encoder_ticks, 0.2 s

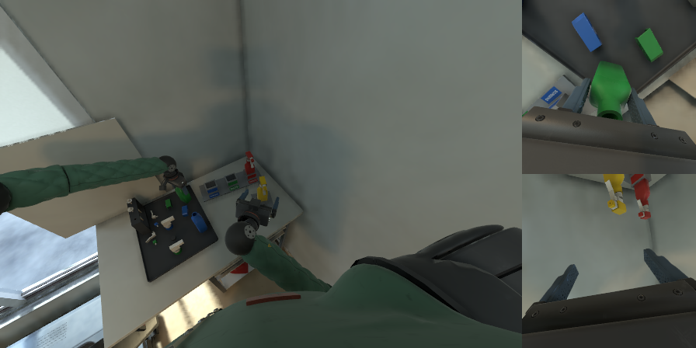R joints -7 13 -44 140 -63 -96 54, 491 -130 348, 78 -52 -36, 56 83 0, 110. L joints 77 37 -113 82 83 -58 6, 820 242 99, 0 0 -100, 68 73 0, 60. Torso joints 944. Base. Camera 137 -20 901, 63 -19 -75, -29 -96 0
1972,2195,1552,3639,1330,957,2664,110,2928,2465,758,2980,2988,1390,2122,60,944,0,0,2048

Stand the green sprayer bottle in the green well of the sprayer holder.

1972,2195,1553,3639,1330,957,2664,110,2927,2465,758,2980,2988,1391,2122,52,944,0,0,2048
